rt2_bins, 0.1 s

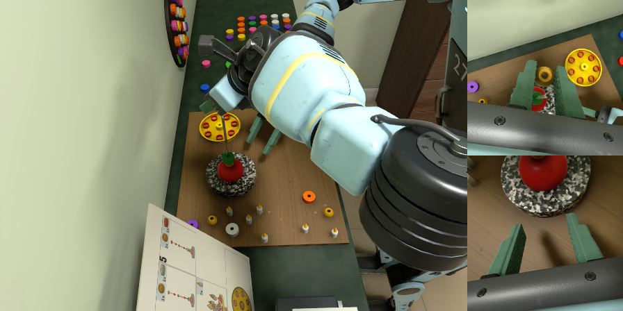R 502 -91 888, 49 48 -73, 71 -71 1, 48. L 597 -27 1091, 59 -35 -73, -50 -86 0, 21. Base. Camera 498 485 1535, 8 -64 -77, -100 -3 -8

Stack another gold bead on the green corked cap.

0 128 128 128 128 128 128 143 121 128 127 128 128 128 255 128 128 128
